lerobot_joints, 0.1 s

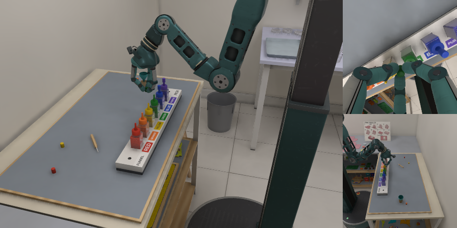R joints 3 5 127 23 -96 153, 426 24 169, 2 1 -100, -84 -55 -2, 8, tips 0 -11 152, 11 7 152, -12 7 152. Torso joints 751. Base. Camera -29 949 706, 30 -79 -54, -93 -36 -1
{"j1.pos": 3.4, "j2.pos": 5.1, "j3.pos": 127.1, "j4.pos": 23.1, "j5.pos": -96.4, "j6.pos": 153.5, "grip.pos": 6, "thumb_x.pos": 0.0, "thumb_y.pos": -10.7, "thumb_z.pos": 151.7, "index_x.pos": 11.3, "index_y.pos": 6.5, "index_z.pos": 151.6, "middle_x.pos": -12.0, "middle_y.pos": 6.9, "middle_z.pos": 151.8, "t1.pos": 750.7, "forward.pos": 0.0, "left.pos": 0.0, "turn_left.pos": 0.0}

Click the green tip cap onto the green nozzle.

{"j1.pos": 5.2, "j2.pos": 2.2, "j3.pos": 130.5, "j4.pos": 22.8, "j5.pos": -97.4, "j6.pos": 152.8, "grip.pos": 0, "thumb_x.pos": 0.0, "thumb_y.pos": -5.4, "thumb_z.pos": 149.0, "index_x.pos": 4.8, "index_y.pos": 2.8, "index_z.pos": 147.9, "middle_x.pos": -4.9, "middle_y.pos": 3.4, "middle_z.pos": 147.6, "t1.pos": 750.7, "forward.pos": 0.0, "left.pos": 0.0, "turn_left.pos": 0.0}
